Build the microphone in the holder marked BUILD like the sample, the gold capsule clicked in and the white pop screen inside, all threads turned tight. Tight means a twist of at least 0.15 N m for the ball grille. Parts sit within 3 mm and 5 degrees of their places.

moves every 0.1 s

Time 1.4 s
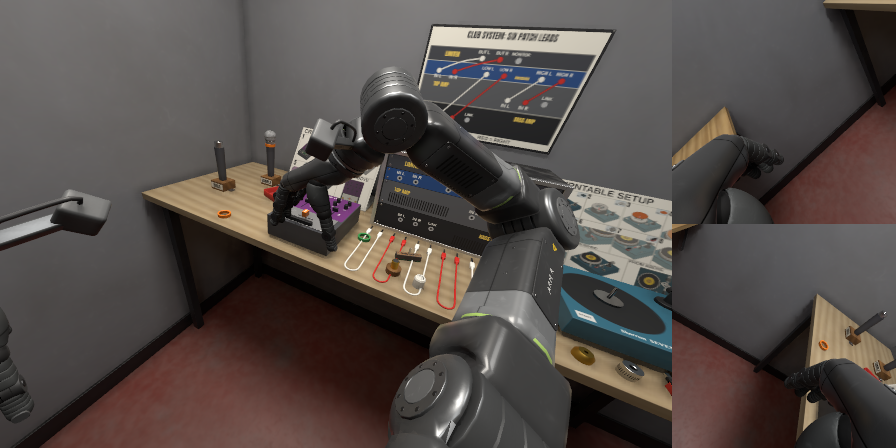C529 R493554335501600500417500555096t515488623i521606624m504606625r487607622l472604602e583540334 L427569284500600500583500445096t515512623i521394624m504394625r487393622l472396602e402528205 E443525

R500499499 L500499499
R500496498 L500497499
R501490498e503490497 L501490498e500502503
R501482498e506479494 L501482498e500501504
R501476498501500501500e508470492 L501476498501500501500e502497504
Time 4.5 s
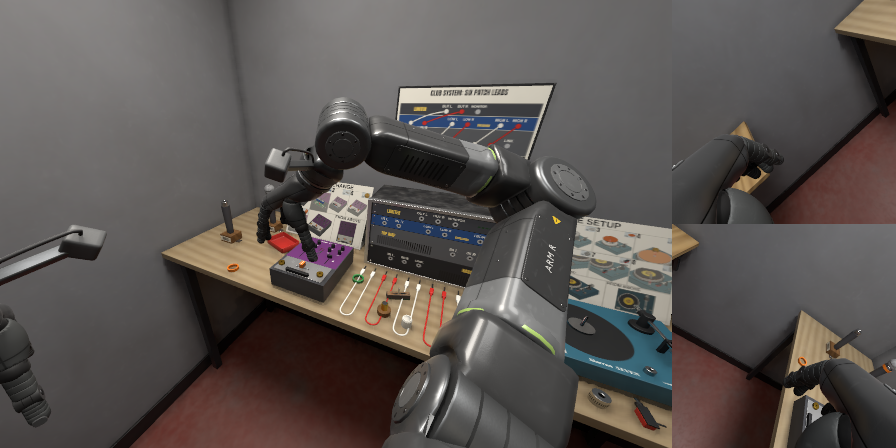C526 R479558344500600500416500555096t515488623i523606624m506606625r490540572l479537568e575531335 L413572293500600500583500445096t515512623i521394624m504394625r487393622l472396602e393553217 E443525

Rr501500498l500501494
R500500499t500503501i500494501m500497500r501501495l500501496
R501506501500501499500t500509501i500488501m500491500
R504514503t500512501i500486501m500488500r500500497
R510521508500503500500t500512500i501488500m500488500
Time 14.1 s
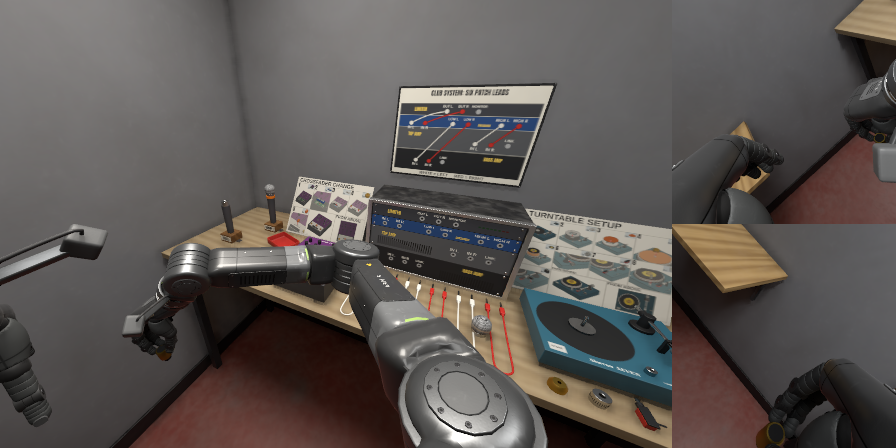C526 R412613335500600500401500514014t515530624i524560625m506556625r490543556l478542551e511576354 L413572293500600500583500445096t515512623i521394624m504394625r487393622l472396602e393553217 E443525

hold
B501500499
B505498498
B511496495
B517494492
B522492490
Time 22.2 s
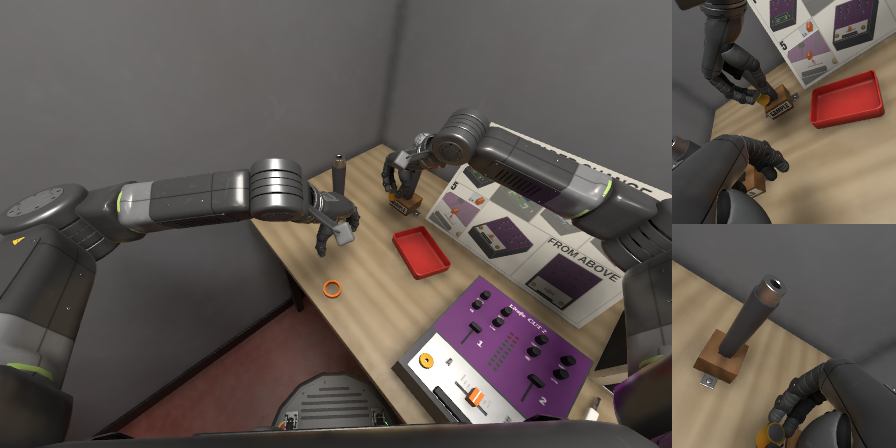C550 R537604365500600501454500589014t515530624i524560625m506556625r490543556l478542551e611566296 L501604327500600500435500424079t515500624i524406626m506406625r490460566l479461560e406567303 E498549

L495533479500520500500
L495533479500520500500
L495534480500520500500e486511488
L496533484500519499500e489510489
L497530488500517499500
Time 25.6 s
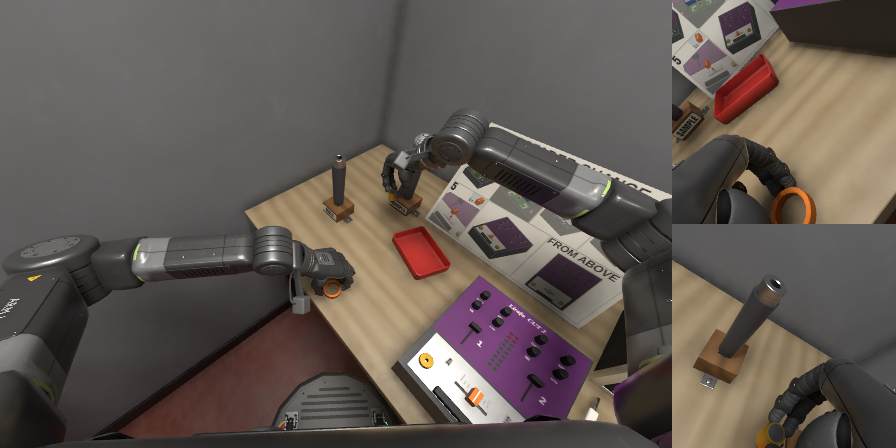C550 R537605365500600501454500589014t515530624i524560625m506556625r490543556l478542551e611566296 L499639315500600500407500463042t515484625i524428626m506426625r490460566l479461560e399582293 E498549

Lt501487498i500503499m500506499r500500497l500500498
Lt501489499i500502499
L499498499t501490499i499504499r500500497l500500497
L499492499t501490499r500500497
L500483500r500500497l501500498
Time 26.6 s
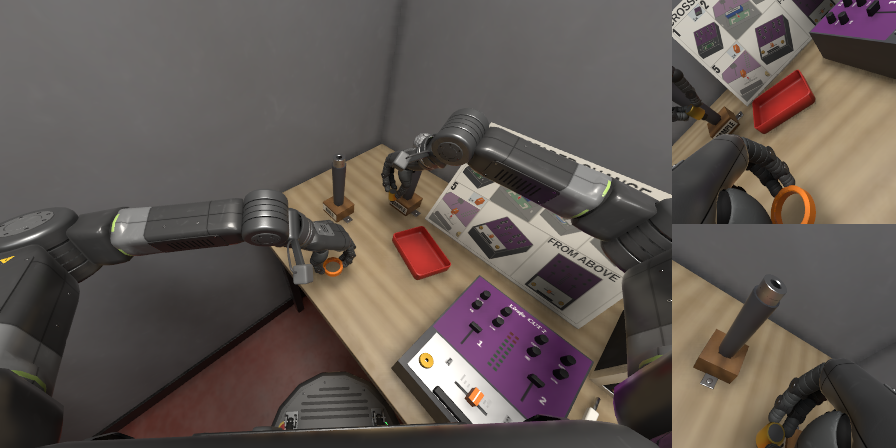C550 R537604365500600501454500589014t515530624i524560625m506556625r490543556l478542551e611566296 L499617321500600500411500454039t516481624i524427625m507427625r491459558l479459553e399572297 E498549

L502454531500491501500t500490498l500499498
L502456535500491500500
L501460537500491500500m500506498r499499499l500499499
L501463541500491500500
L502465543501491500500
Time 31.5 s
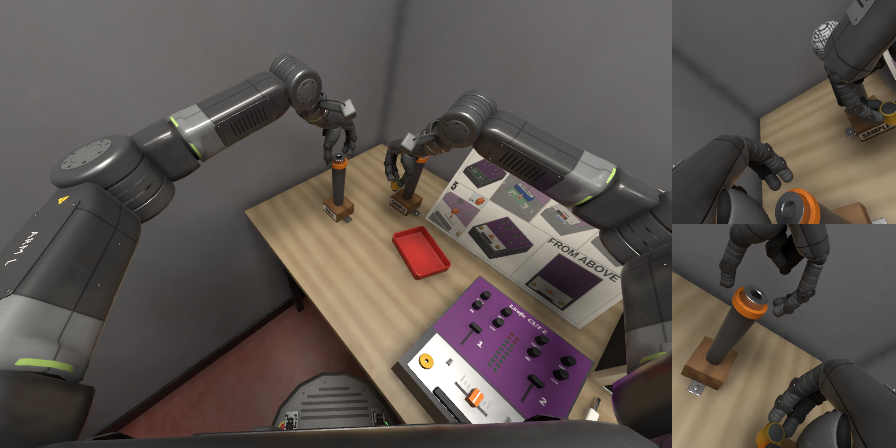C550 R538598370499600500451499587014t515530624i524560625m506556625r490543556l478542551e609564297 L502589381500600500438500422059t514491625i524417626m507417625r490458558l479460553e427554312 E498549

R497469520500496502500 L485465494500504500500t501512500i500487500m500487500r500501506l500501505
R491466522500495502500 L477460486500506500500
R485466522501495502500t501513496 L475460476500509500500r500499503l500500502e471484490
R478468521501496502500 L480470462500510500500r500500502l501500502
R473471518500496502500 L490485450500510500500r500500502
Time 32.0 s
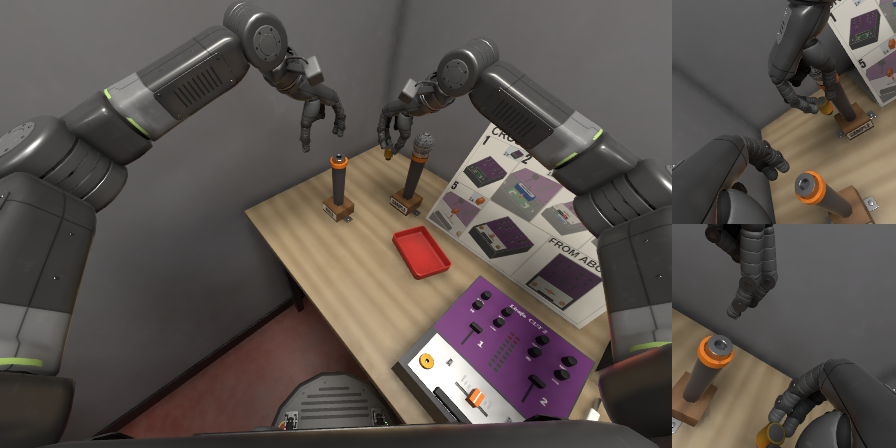C550 R533583380495600500445497584014t514530624i524560625m506556625r490543556l478542551e600558305 L493573372500600500429500430079t515501625i524407626m507406625r490459564l478461558e417547308 E498549

R467474515500495502500 L502501445500511500500t500499500l500500502
R463477512500495503500e466486517 L511513445499511500500r500501501l500500501
R461484508501495502500e468489514 L518520447499511500500
R460490504501496502500e470491512 L522521449499510500500
R462498499500496502500 L525522451499510500500
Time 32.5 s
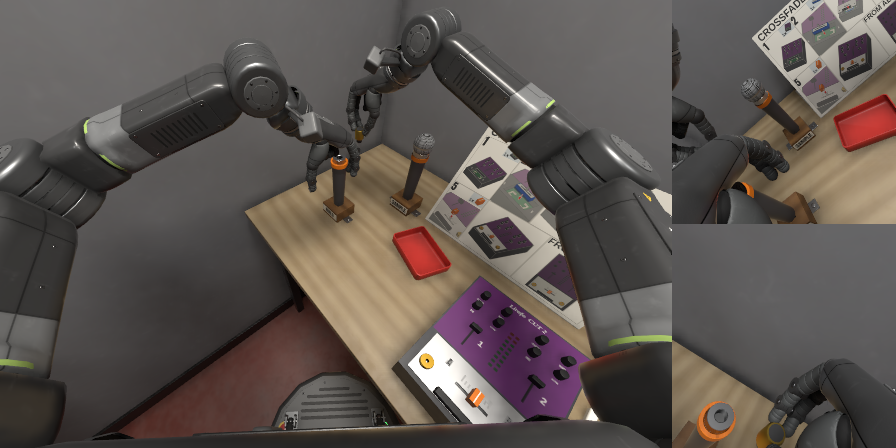C550 R515574386492600499439496579013t514530624i524560625m506556625r490543556l478542551e584552313 L499579346500600500417500444079t515500625i524407626m507406625r490460566l479461560e408552305 E498549

R466503495500496503500 L527518454499510500500
R474509491500497502500 L526515460500509500500
R482512490501497502500 L523509467500507500500e511503505
R490510491 L517505477500505500500e510499504
R495508493500499501500 L512501484499504500500
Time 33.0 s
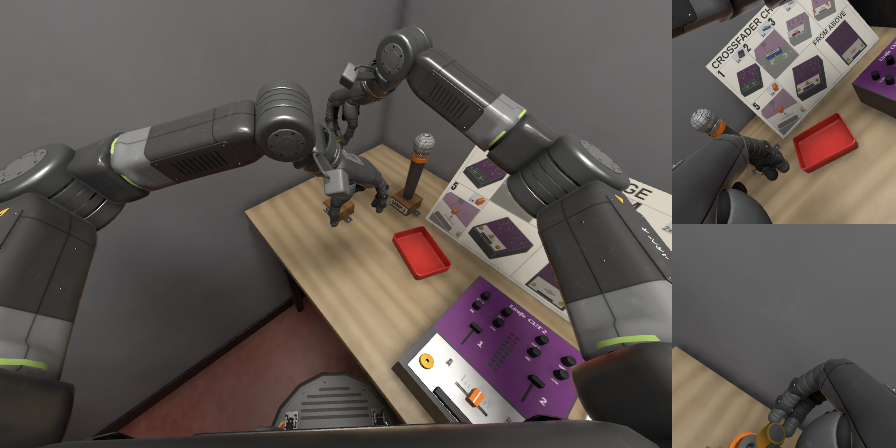C550 R502579383488599499434493575013t514530624i524560625m506556625r490543556l478542551e578555315 L511586327500600500410500456079t515500625i524407626m507406625r490460566l479461560e412554307 E498549

R498503495t503513496 L506500492
hold
L500499499
hold
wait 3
R501499499
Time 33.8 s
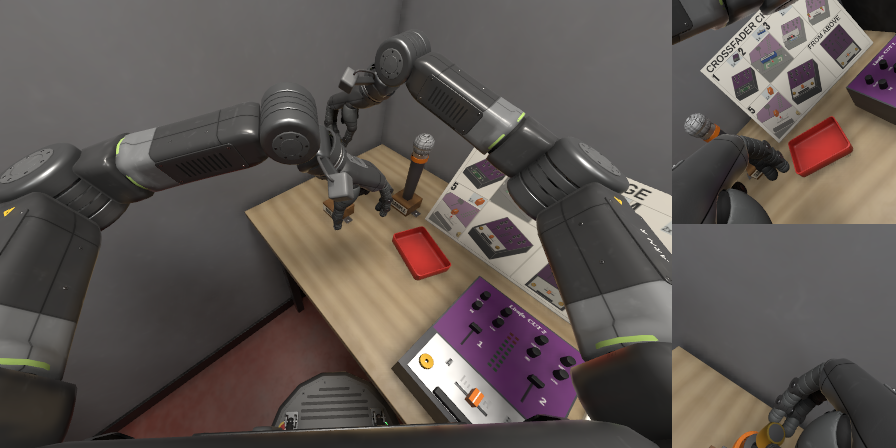C550 R502580382488599498434493575014t514530624i524560625m506556625r490543556l478542551e579556314 L512586326500600499410500457079t515500625i524407626m507406625r490460566l479461560e414554308 E498549

hold
R501499499
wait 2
R500499498
R501500498500499500500
R501502498
R501504498
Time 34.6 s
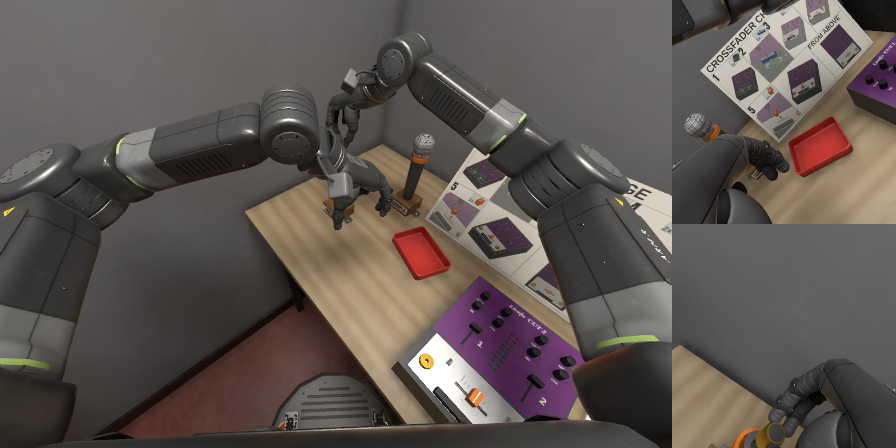C550 R503580382488599498434493575014t514530624i524560625m506556625r490543556l478542551e580557314 L512586326500600499410500457079t515500625i524407626m507406625r490460566l479461560e414554308 E498549

R500505498
R500505499
R500504499
R500504499
R500503499
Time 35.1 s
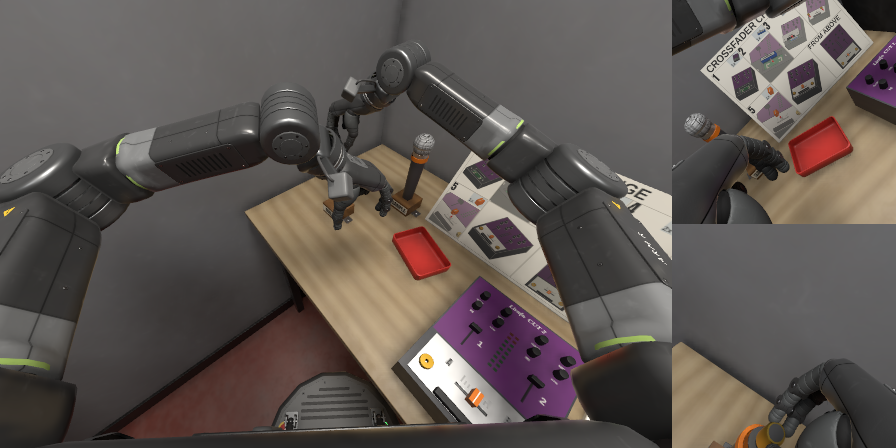C550 R503583382488599498434493575014t514530624i524560625m506556625r490543556l478542551e580558314 L512586326500600499410500457079t515500625i524407626m507406625r490460566l479461560e414554308 E498549

R500504499
R500504499
hold
hold
hold
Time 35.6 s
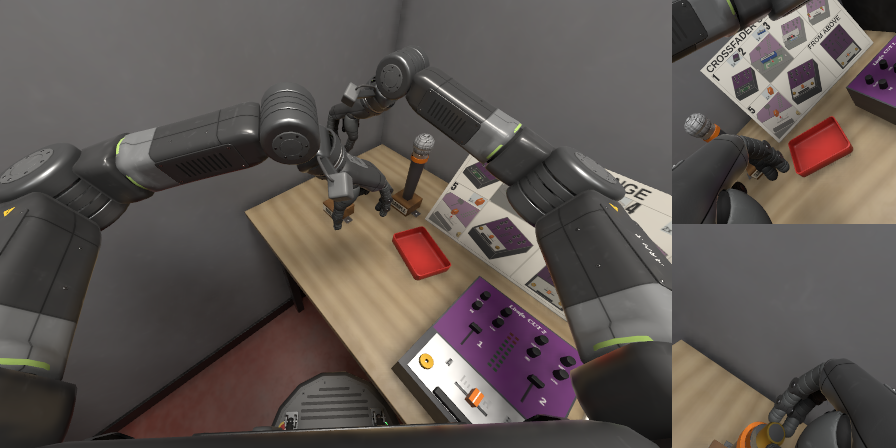C550 R503585382488599498434493575013t514530624i524560625m506556625r490543556l478542551e580559314 L512586326500600499410500457079t515500625i524407626m507406625r490460566l479461560e414554308 E498549

R499500498t504519494i498486494m500495498r500500501
R499503498t505528489i497482492m500490496
R500505499t505529489
R500507499t505529489i496481492
R500509499r500500499
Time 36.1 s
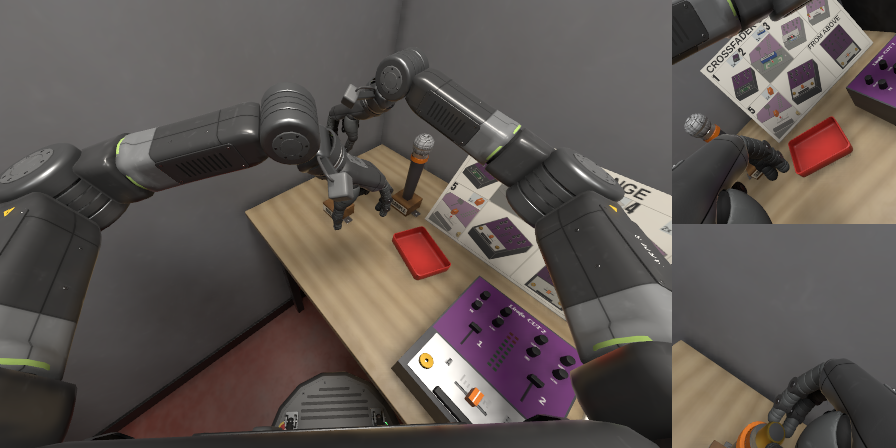C550 R503586382488599499434493575012t515531624i524560625m506556625r490543556l478542551e580560314 L512586326500600499410500457079t515500625i524407626m507406625r490460566l479461560e414554308 E498549

R500511499
R500513499
R500516499
R500518499t504530488i496485495m499487493
R500519499
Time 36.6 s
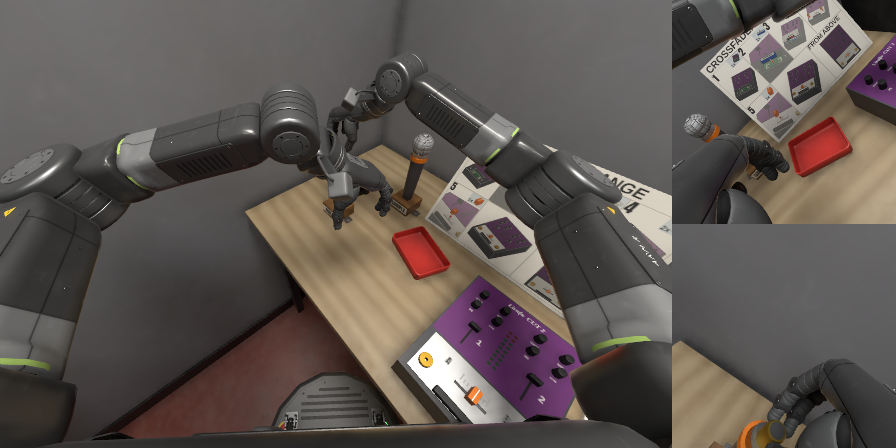C550 R503586383487599499434492574012t515531624i525560625m506555625r490543556l478542551e580561315 L512586327500600499410500457079t515500625i524407626m507406625r490460566l479461560e413555308 E498549

R500518499
R500514498
R500516498
R500519498
R500521499t505522491i497479492m500497498
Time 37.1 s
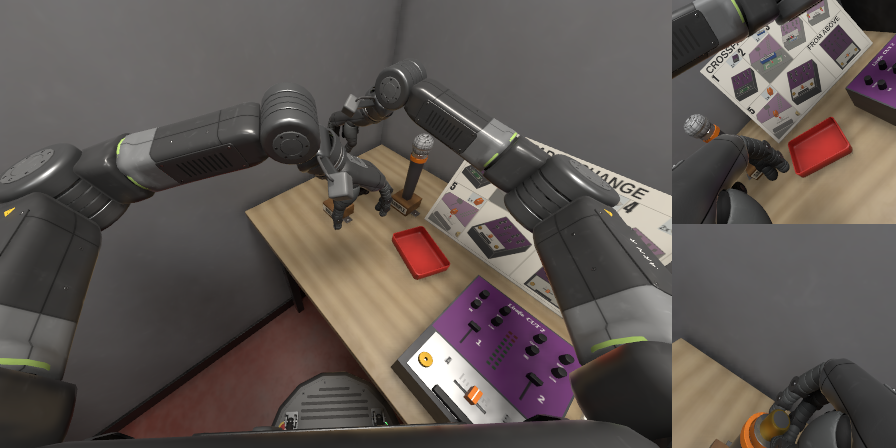C550 R503589383487599499434492575003t513538621i524565627m505547620r490543556l478542551e580562315 L512586327500600500410500457079t515500625i524407626m507406625r490460566l479461560e413555309 E498549

R499500501499500499500
hold
R498500501t505524490i495477492m500495498
hold
hold
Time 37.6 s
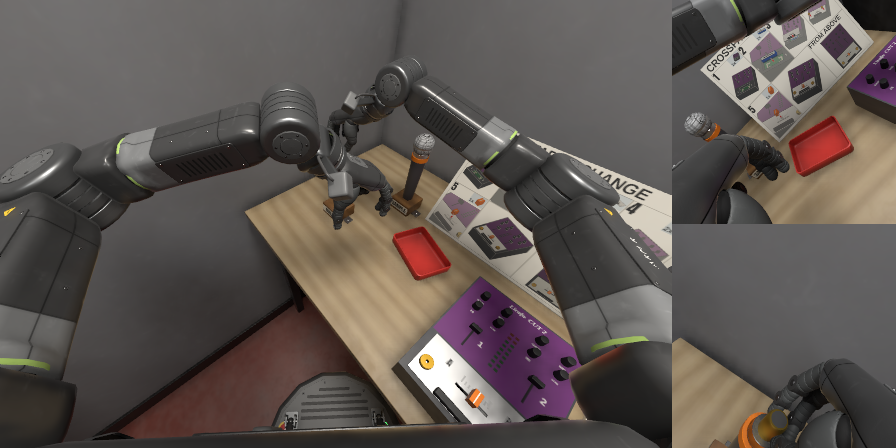C550 R503589383487599499434493575002t513539622i526565627m505547621r490543556l478542551e580562313 L512586327500600499410500457079t515500625i524407626m507406625r490460566l479461560e414554307 E498549

hold
Rt506525489i494477492m500494497
hold
R499501498t504517494i497484496m499496498
R499502498500500499500t501504499i501496499m499499499
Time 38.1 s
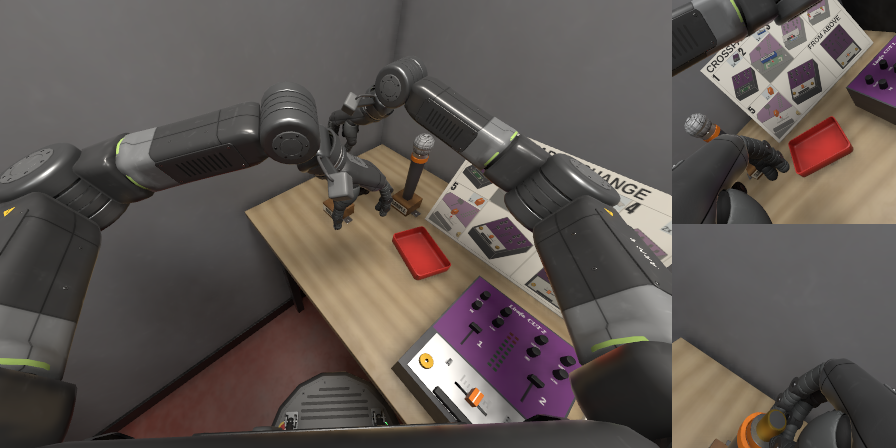C550 R503589382487599499434493575002t513539622i524564627m507547621r490543556l478542551e580562314 L512586326500600499410500457079t515500625i524407626m507406625r490460566l479461560e414554308 E498549

Rt499499500i502502500m499500500
Rt499498500i501502500m500502500
R499502498t499498500i500502500m500502500
Rt500497500i500502500m500503500
Rt500491501i499505499m500511502r500499502l500499501
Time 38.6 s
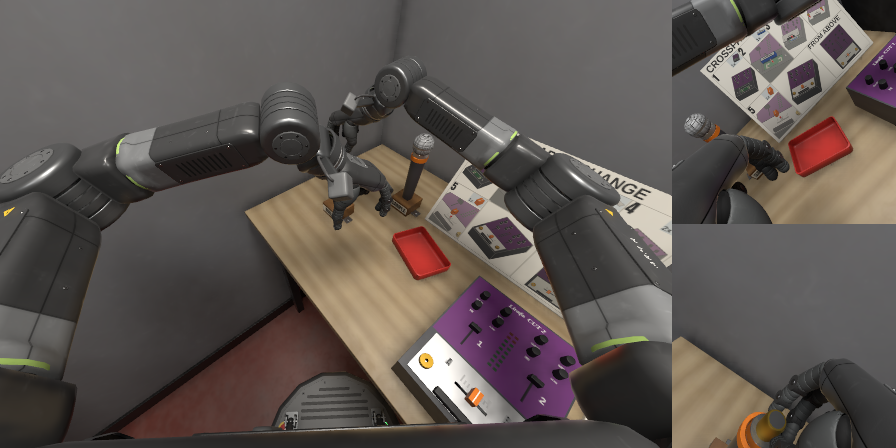C550 R503589382488599499434493575006t513538622i526567627m505549621r490543556l478542551e580562314 L512586326500600499410500457079t515500625i524407626m507406625r490460566l479461560e414554308 E498549

Rt501481502i499508499m500519503r500497503l500500503
R499499498t503473502i499511499m501523503r500498506l500499503
R499491498t504467501i499513499m501522502r500499504l501498506
R500478499t502485500i499508499m501515501
R500467499t500499500m500508500r500500502l500500503
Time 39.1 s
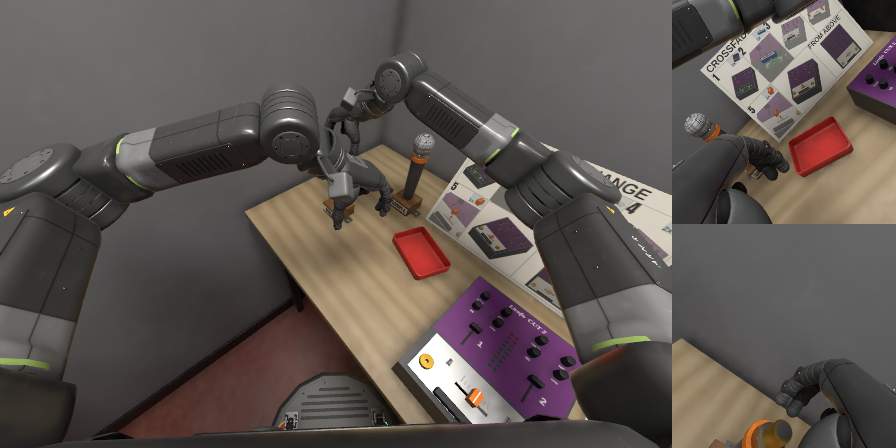C550 R503587382488599499434493575059t516506624i524582626m506578625r490540562l479540556e580560314 L512586326500600499410500457079t515500625i524407626m507406625r490460566l479461560e414554307 E498549

R500464498t499506500r500500502l500500502
R499470498r500500502
R500479499r500500502
R500489499r500500502
hold
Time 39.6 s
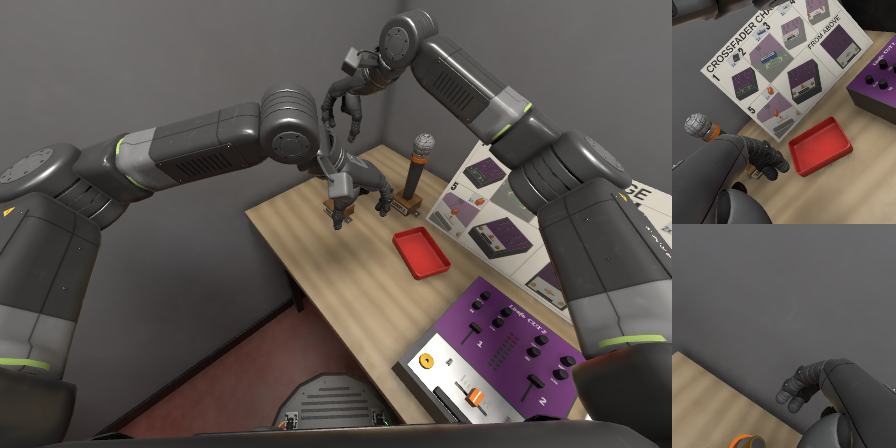C550 R503573382488599499434493575058t515510624i524583625m506583625r490540565l478539559e578554315 L512586326500600499410500457079t515500625i524407626m507406625r490460566l479461560e414554308 E498549

hold
hold
hold
hold
hold
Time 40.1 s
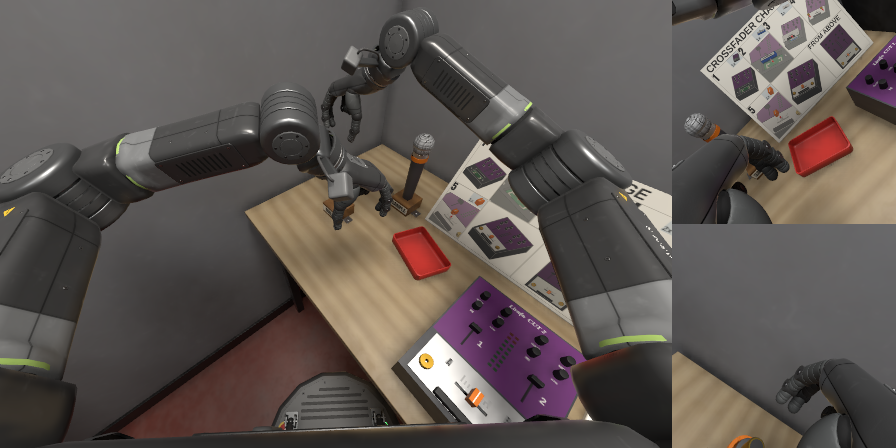C550 R503573382488599499434493575058t515510624i524583625m506583625r490540565l478539559e578554315 L512586326500600499410500457079t515500625i524407626m507406625r490460566l479461560e414554308 E498549

hold
hold
B496499497
B489496491
B480493484
B471491478
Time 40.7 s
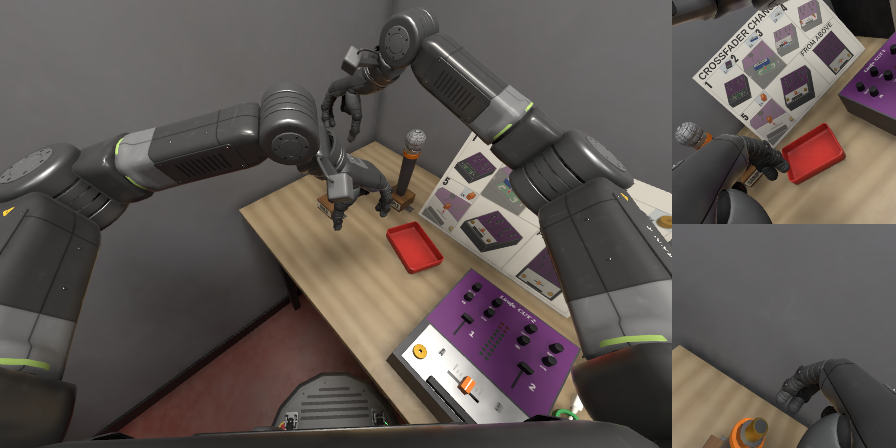C550 R503574381489599498434494575058t515510624i524583625m506583625r490540565l478539559e579554313 L512586325500600499410500457079t515500625i524407626m507406625r490460566l479461560e414554306 E498549

B463489472
B455487466
B450485462
B444483457
B440482454
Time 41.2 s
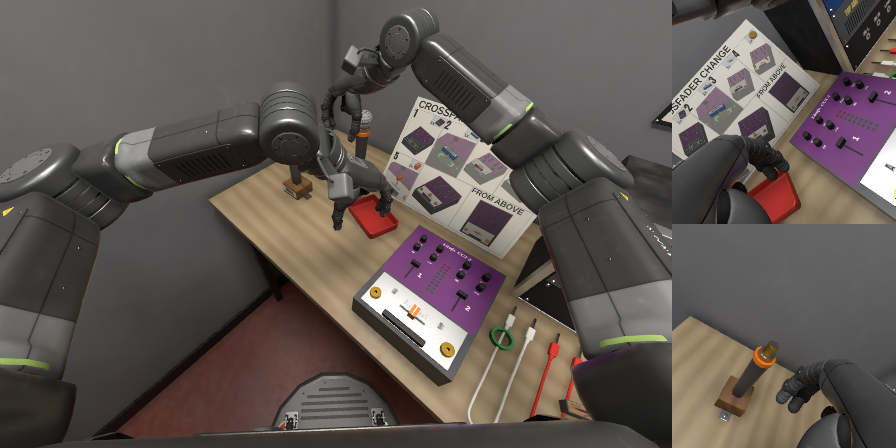C550 R503573381488599499434493575058t515510624i524583625m506583625r490540565l478539559e579554314 L512586326500600499410500457079t515500625i524407626m507406625r490460566l479461560e414554307 E498549

B434481450
B432481448
B429481446
B429480446
B430480447
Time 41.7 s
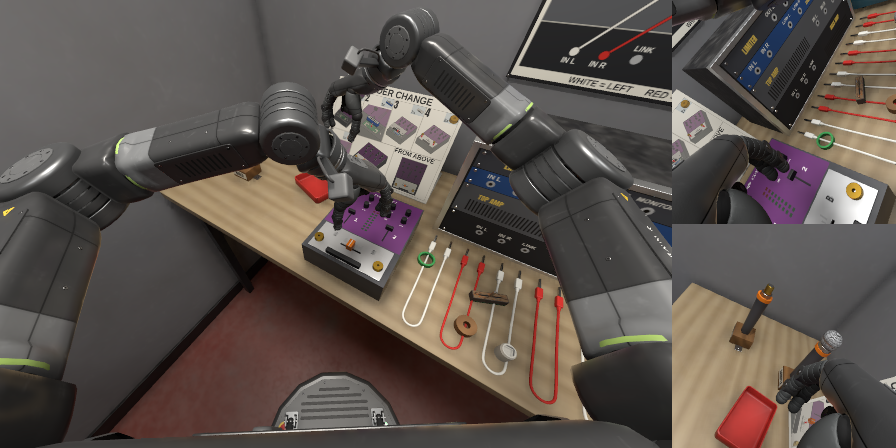C550 R503573382488599499434493575058t515510624i524583625m506583625r490540565l478539559e575554320 L512586326500600500410500457079t515500625i524407626m507406625r490460566l479461560e410554310 E498549

B432481448
B434482449
B437482451
B442483456
B447484460
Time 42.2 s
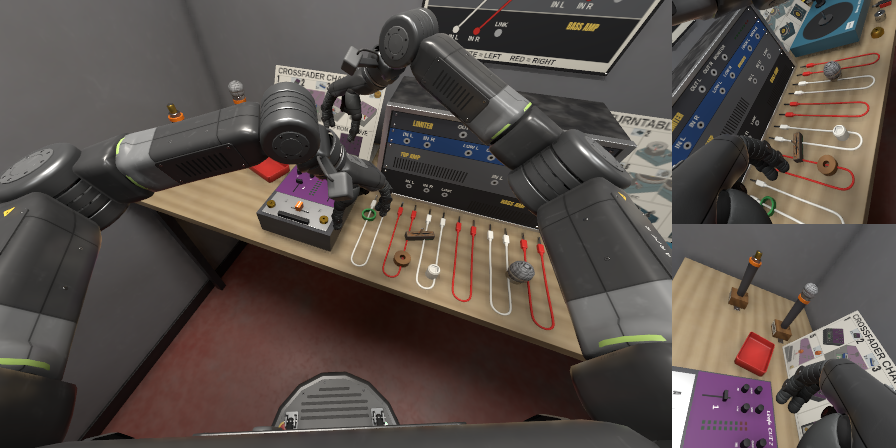C550 R503573382488599499434493575058t515510624i524583625m506583625r490540565l478539559e575554319 L512586327500600499410500457079t515500625i524407626m507406625r490460566l479461560e411554310 E498549

B453486464
B460488469
B468490476
B477493482
B485495488
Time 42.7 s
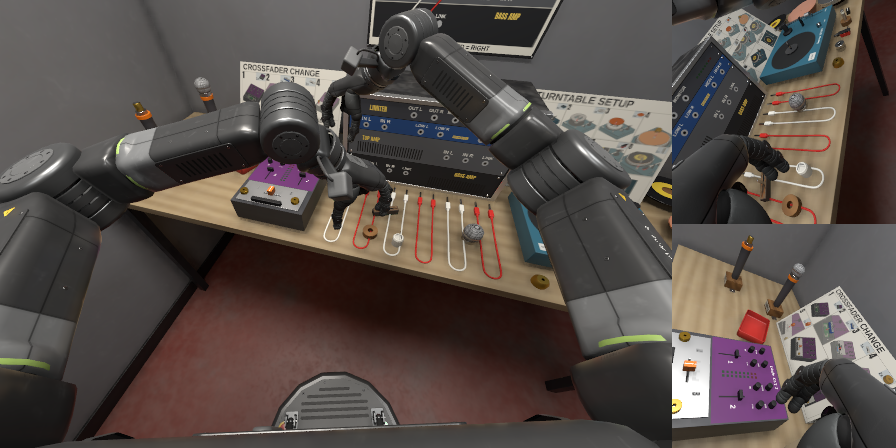C550 R503573383488599499434493575058t515510624i524583625m506583625r490540565l478539559e577554316 L512586327500600500410500457079t515500625i524407626m507406625r490460566l479461560e413555309 E498549

B493498494
hold
hold
hold
hold
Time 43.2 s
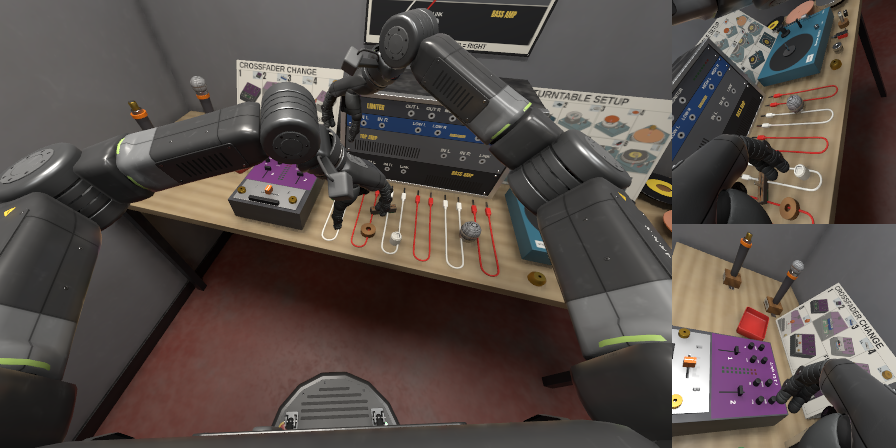C550 R503573382488599498434493575058t515510624i524583625m506583625r490540565l478539559e578554314 L512586326500600499410500457079t515500625i524407626m507406625r490460566l479461560e414554307 E498549

hold
hold
hold
hold
hold
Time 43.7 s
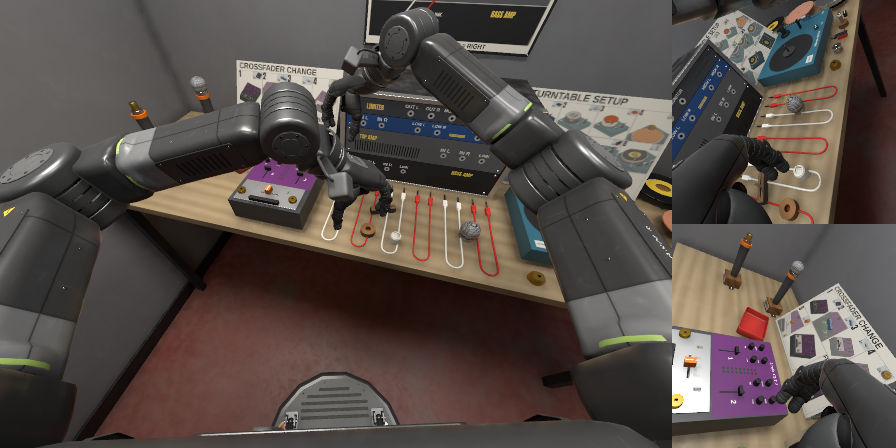C550 R503573382488599499434493575058t515510624i524583625m506583625r490540565l478539559e578554315 L512586326500600499410500457079t515500625i524407626m507406625r490460566l479461560e414554308 E498549

hold
R508499496t500496500i500504500m500505500 L506501504t500496500i500504500m500505500
R518500493500501500500t500490500i500510500m500510500 L513505509500499500500t500491500i500510500m500510500
R530503491500502499500m500510500 L520514515500497500500t500498500i500501500m500501500
R539506489500502499500i500506500 L524523518500495500500t500493500i500503500m499503500r500500499l500500499
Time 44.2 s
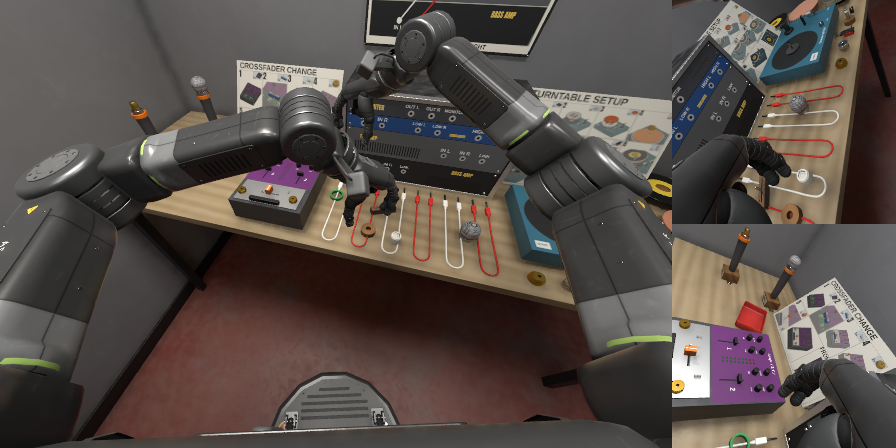C550 R511574380489599499435494576076t515501624i524593625m506593625r490540565l478539559e584555313 L518590331500600499411500455068t515495625i524412626m507412626r490460566l479461560e418556309 E498549

R547510486500503498500 L525534520501494500500t500498500i500504500m500504500r500500501l501500500
R552514484500503498500 L526541521501494500500t500497500i500504500m500505500r500500501
R554517483500504498500e543511474 L525546521501494500500i499500500m500501500
R553519484499504498500e540510472 L524546520501493500500t500493500i500502500m500503500r500500498l500500499
R553522484499504498500e538509470 L524546520501493500500t500501500i500499500m500501500r499500500l499500500
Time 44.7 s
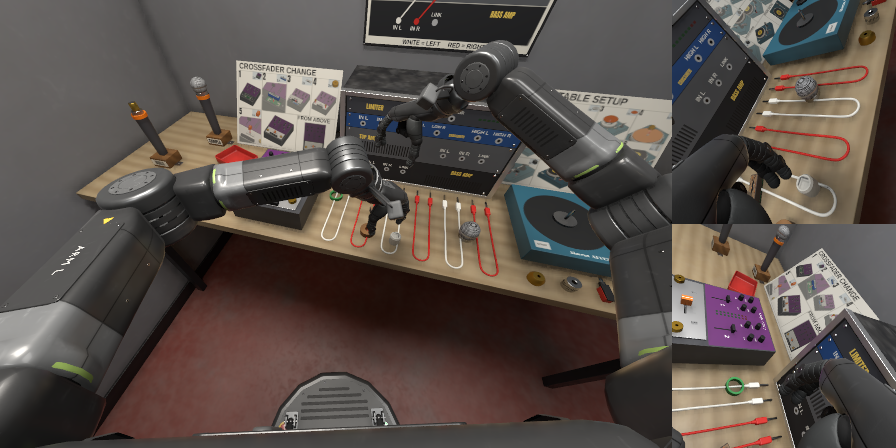C550 R538583372492600500440495580078t515500624i524594625m506594625r490540565l478539559e604561301 L530612342499600499416499445057t515488625i524416626m506417626r490460565l479461559e431566312 E498549

R551523484500503498500e535510468 L525543520501493499500t500496500i500503500m500504500r500500499
R550525484500503498500e533509466 L524535520501494499500t500501500i500501500m500499500r500500501l500500501
R550526484500504498500e529507467 L522525519501495499500m500499500
R550528485499504498500e527505466 L517514516501497500500
R549528485500504498500 L512506511501498500500
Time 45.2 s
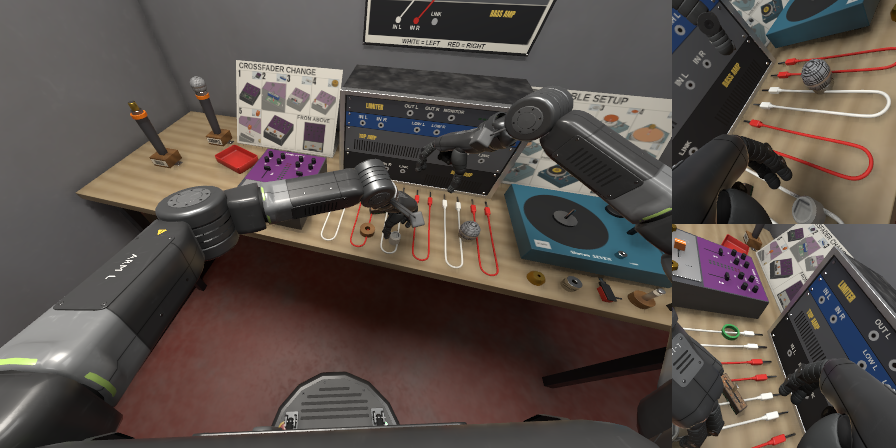C550 R564596365495600500445497583078t515500624i524594625m506594625r490540565l478539559e621565284 L541626351499600499421499439057t515489625i524417626m506417626r490460566l479461560e446574311 E498549

R548529485500504498500 L506501505
R548530485500504498500
R545531486499503498500
R543531487500503497500
R536529489500503498500
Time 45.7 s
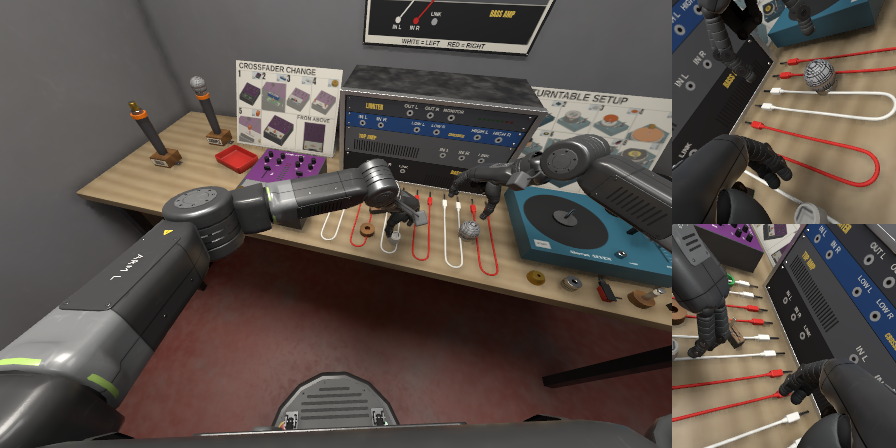C550 R585611359498600500450499586078t515500624i524594625m506594625r490540565l478539559e630566268 L542626353500600500421500438057t515489625i524417626m506417626r490460566l479461560e448574311 E498549

R530525491500503498500
R518519494500502499500
R510513496
R503506497
hold
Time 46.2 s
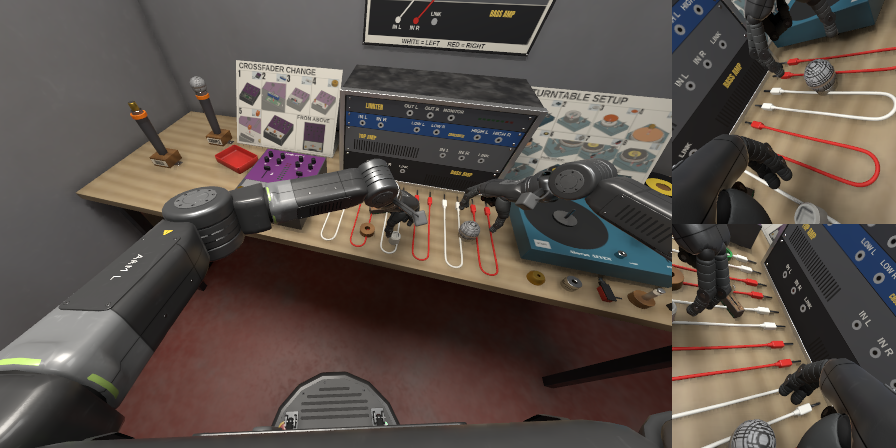C550 R595620356499600500452500588079t515500624i524594625m506594625r490540565l478539559e632566263 L542626353500600500421500438057t515489625i524417626m506417626r490460566l479461560e448574311 E498549

R499499499
R499499499
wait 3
R498498499
R497498499
hold
hold
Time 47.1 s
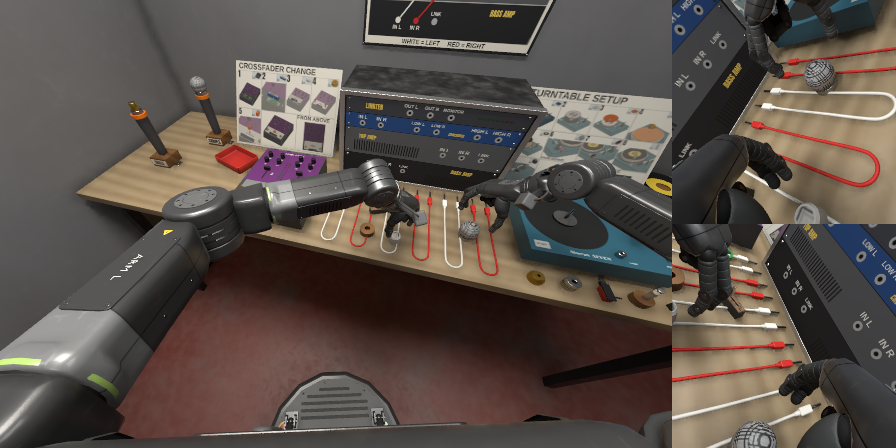C550 R594620356500600500452500588079t515500624i524594625m506594625r490540565l478539559e632566263 L542626353500600500421500438057t515489625i524417626m506417626r490460566l479461560e448574311 E498549

hold
R500507499t500508500i500494500m500495500 L498506500t500496500i500505500m500505500
R500516499500501499500 L498513500500500499500
R500525499t500507500i500495500m500495500 L498519499i500505500m500505500
R499524500500500500500t500506500i500495500m500495500 L499519500t500496500i500505500m500506500
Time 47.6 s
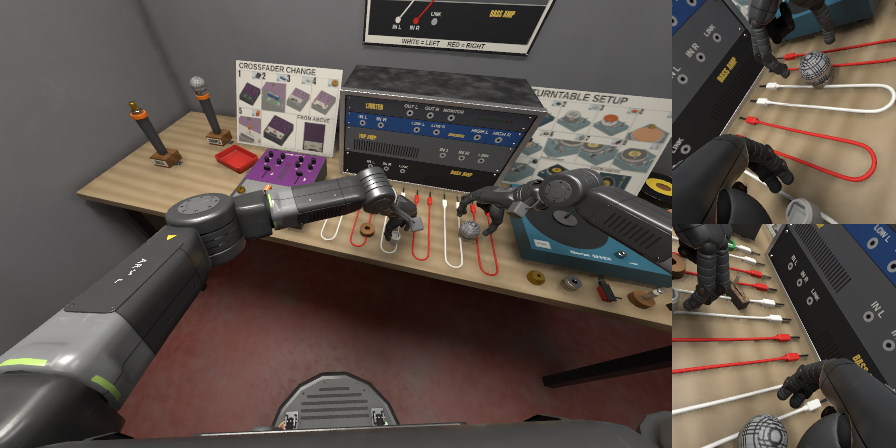C550 R594628357500600500453500588065t515508624i524588625m506588625r490540565l478539559e631568263 L542632353500600500421500438048t516485625i524423626m506423626r490460566l479461560e448577310 E498549

R500521499t500506500i500495500m500495500 L499517499t499496500i500506500m500506500
R500514499i500495500m500495500 L499511499t499496500i500506500m500506500e502503498
R499507498t500504500i500495500m500495500 Lt500495500i500506500m500506500
Rt500504500i500495500m500495500 L499501499t500495500i500506500m500506500
Ri500495500m500495500 Lt500494500i500506500m500506500
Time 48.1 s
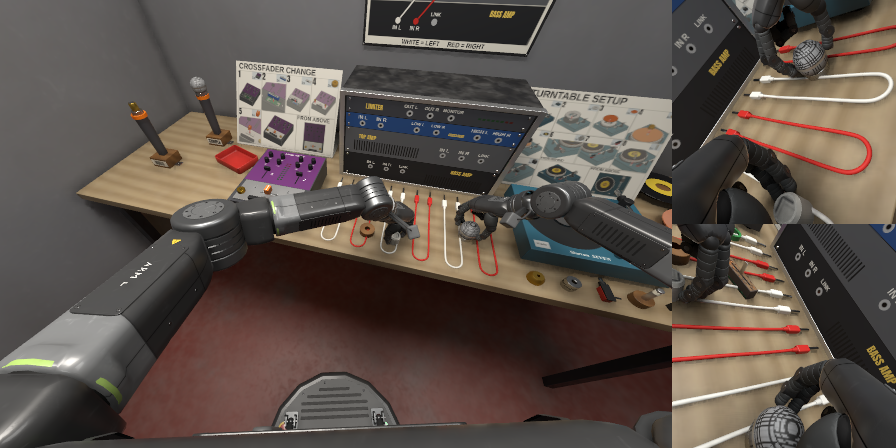C550 R594633356500600500452500588049t515515624i524579625m506580625r490540565l478539559e631570264 L542637353500600500421500438031t515478625i524433626m506433626r490460566l479461560e449579310 E498549

Rt500503500i500495500m500495500 L499499499t500494500i500506500m500506500
Rt500503500i500495500m500495500 Lt500494500i500506500m500506500
Rt500499500i499500500m500495500 Lt500499499i500502499m500503499
Rt500502500i500499500m500499500 Lt500493498i499503498r500500499l500500499
Rt500508499i500497499m500499499r500500499l500500499 Lt501487497i499505498m500504498r500500497l500500497
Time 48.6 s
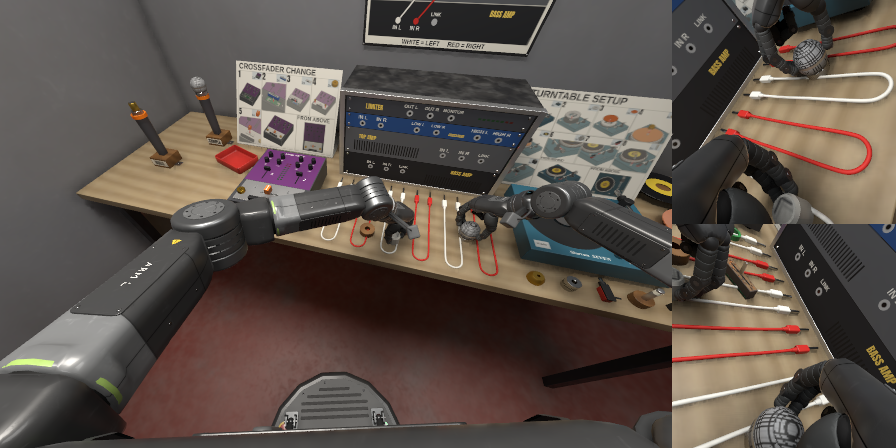C550 R595633356500600500453500588046t515515624i524577625m506576625r490540565l478539559e631570264 L542637353500600500421500438025t515476625i524436625m506437626r490460566l479461560e449579310 E498549

Rt501514498i500494499m500497498r500500497l501500497 Lt501483496i499507498m500505497l501500497
Ri499494499m500495498 Lt501485496m500506497r500500497
Rt501513498i499493499m500493499r500500497l501501497 Lr500500497l501499497
Rr500500497 L499497499t501486497r500500497
Rl500500498 L499490499r500500497l500500498
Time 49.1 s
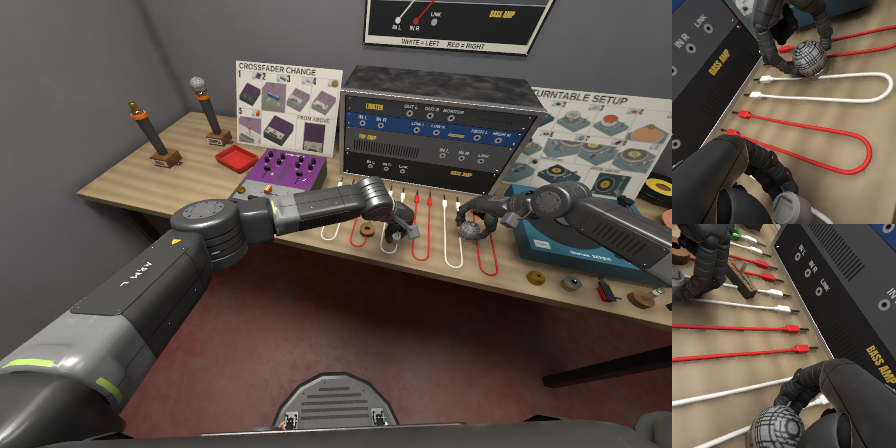C550 R595633356500600500453500588043t515518624i524576625m506576625r490540561l479540555e631570264 L542636353500600500421500438023t515474624i524436625m507436625r490460561l479460555e449579310 E498549

R499497499r500500497l500500498 L498481499r500500497l500500498
R499491499 L492470500
R499482499500499500500r500501497l500501498 L486462502r500499498l500499498
R497471498500494500500 L478453505500499500500
R495462496500488500500 L473449506e477472506
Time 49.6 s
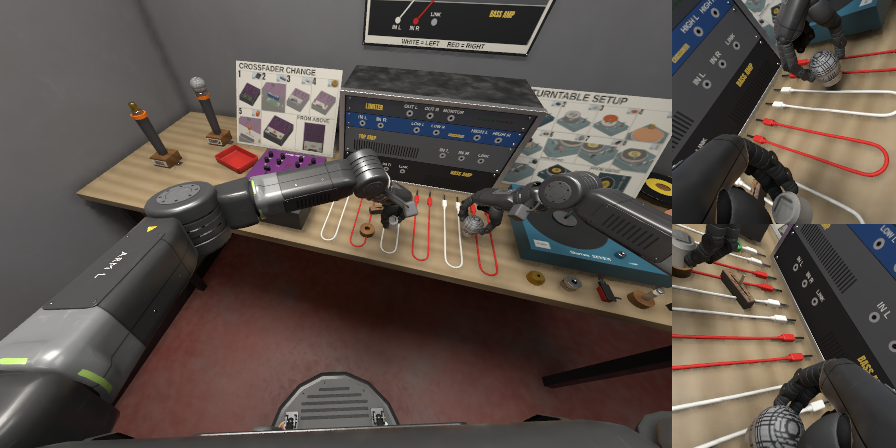C550 R594626356500600500448500585043t515518624i524576625m506576625r491541557l479541552e631568263 L536619354501600500422500438023t515474624i524436625m507436625r490459558l478459552e443572312 E498549

R493454493500481499500r499501499l500501499 L469448507r499499499l500499499e474472504
R490448490500476499500 L467449506e474473502
R488445487500473500500 L467450507500499500500e475474500
R486446485500473501500r500502499l500500499 L466450507r500498499
R486447484500473500500e496489514 L466452507
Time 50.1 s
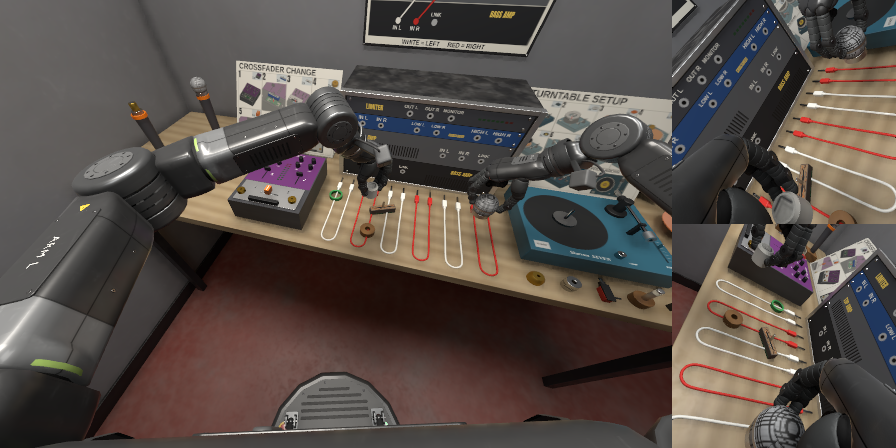C550 R590603352500600500420500560043t515518624i524576625m506576625r490542556l478542551e631564266 L521596358501600500423501437023t515474624i524436625m507436625r490458557l478458551e430559312 E498549

R485447484500473500500 L466454507
R483446483499473500500 L468460507
R482448482499473500500 L472468506
R482449482499473500500 L479480504
R483452482499475500500 L485489503
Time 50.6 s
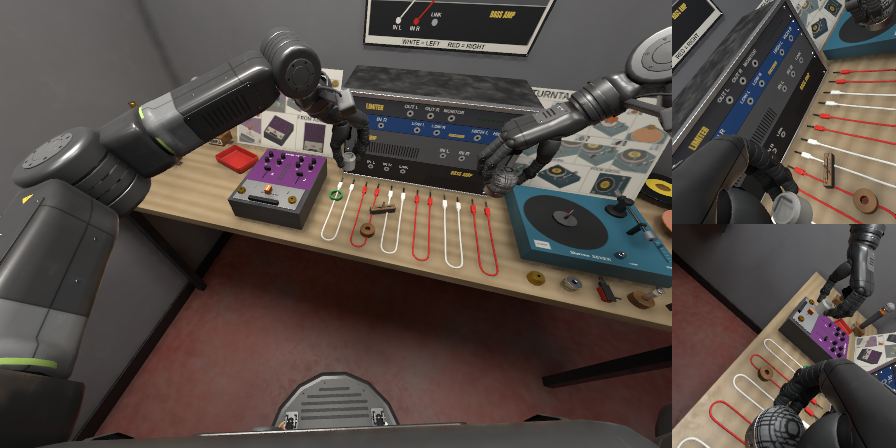C550 R582575343500600501401500513043t515518624i524576625m506576625r490543556l478542551e627559275 L507578362501600500423501437023t515474624i524436625m507436625r490457556l478458551e421551311 E498549

R484460484499479500500
R486467485500482500500 L497498499
R489479488500487500500
R492488491500491500500
R495495495
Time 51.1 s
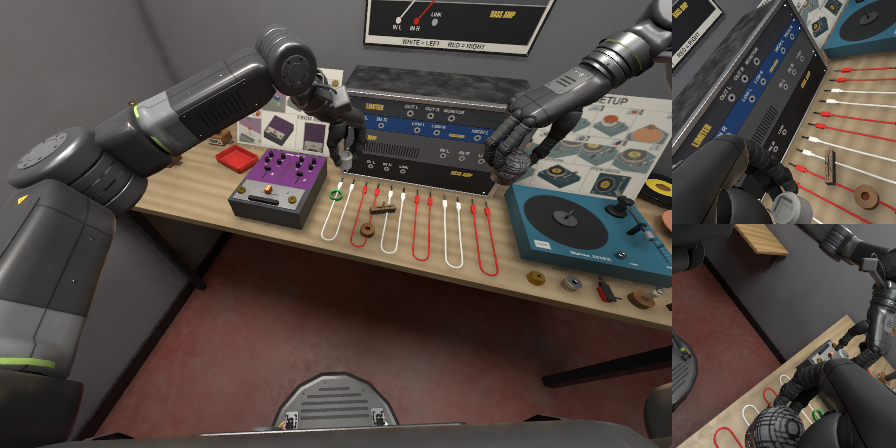C550 R577563337500600501401500488043t515518624i524576625m506576625r490543556l478542551e623555283 L505578362500600500422500437023t515474624i524436625m507436625r490457556l478458551e420551310 E498549

hold
hold
hold
B504502506
B511506516
B520510529
